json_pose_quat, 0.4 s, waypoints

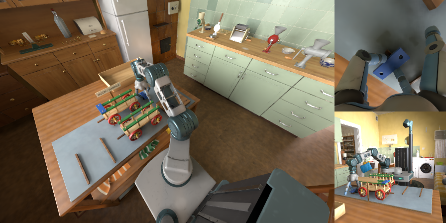R 666 -188 826, 0 0 -100, -1 100 0, 29, tips 0 -24 157, 104 0 152, 0 24 157, -104 0 152. Base. Camera -2 114 1491, 47 -40 -79, -65 -76 0
{"arm": {"position": [0.666, -0.188, 0.826], "rotation": [0.000, -0.005, 1.000, -0.002], "gripper": 0.029, "thumb": [0.000, -0.024, 0.157], "index": [0.104, 0.000, 0.152], "middle": [0.000, 0.024, 0.157], "ring": [-0.104, 0.000, 0.152]}, "base": [0.000, 0.000, 0.000]}

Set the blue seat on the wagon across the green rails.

{"arm": {"position": [0.634, -0.181, 0.885], "rotation": [0.002, 0.196, 0.981, -0.003], "gripper": 0.014, "thumb": [0.000, -0.014, 0.153], "index": [0.097, 0.000, 0.155], "middle": [0.000, 0.009, 0.150], "ring": [-0.097, 0.000, 0.155]}}
